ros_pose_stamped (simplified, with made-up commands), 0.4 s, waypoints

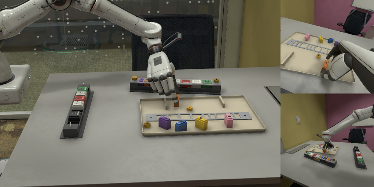R 834 -143 49, 37 -9 -93, -22 -98 0, 36, tips 21 27 176, 21 106 178, 9 62 106, -14 57 94, -31 55 84. Base. Camera 558 -1625 741, 8 91 -41, 100 -9 -2
pose: {position: {x: 0.8343, y: -0.1435, z: 0.0495}, orientation: {x: 0.975, y: -0.109, z: 0.190, w: 0.024}}
gripper: {position: 0.0360}
thumb: {thumb_x: 0.0212, thumb_y: 0.0269, thumb_z: 0.1765}
index: {index_x: 0.0215, index_y: 0.1063, index_z: 0.1781}
middle: {middle_x: 0.0090, middle_y: 0.0622, middle_z: 0.1056}
ring: {ring_x: -0.0138, ring_y: 0.0570, ring_z: 0.0936}
little: {little_x: -0.0307, little_y: 0.0554, little_z: 0.0841}
base: {forward: 0.0000, left: 0.0000, turn_left: 0.000}

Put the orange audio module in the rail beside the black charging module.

pose: {position: {x: 0.8342, y: -0.1430, z: 0.0412}, orientation: {x: 0.975, y: -0.108, z: 0.191, w: 0.024}}
gripper: {position: 0.0363}
thumb: {thumb_x: 0.0218, thumb_y: 0.0264, thumb_z: 0.1765}
index: {index_x: 0.0214, index_y: 0.1066, index_z: 0.1781}
middle: {middle_x: 0.0090, middle_y: 0.0622, middle_z: 0.1057}
ring: {ring_x: -0.0139, ring_y: 0.0566, ring_z: 0.0937}
little: {little_x: -0.0302, little_y: 0.0554, little_z: 0.0840}
